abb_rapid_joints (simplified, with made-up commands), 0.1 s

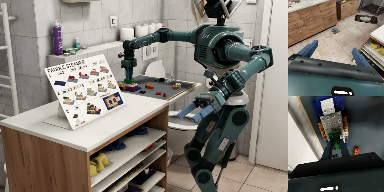R joints 88 42 -95 83 -91 83 -103, 530 -238 958, 0 0 -100, -58 -81 0, 25. L joints 68 104 -82 56 -32 32 109, 355 837 1098, 82 33 -47, 23 -94 -25, 110. Torso joints 434. Base. Camera 570 1891 1506, -6 -95 -30, -100 6 0
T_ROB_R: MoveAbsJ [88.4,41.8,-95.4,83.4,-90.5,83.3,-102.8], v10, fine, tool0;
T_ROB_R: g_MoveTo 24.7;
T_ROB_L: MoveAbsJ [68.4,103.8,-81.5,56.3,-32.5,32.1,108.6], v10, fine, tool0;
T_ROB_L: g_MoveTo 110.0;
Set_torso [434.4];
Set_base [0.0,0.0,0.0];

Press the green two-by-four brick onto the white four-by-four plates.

T_ROB_R: MoveAbsJ [88.0,41.7,-95.5,83.2,-90.7,82.9,-102.8], v20, fine, tool0;
T_ROB_R: g_MoveTo 0.4;
Set_base [0.2,0.0,0.0];
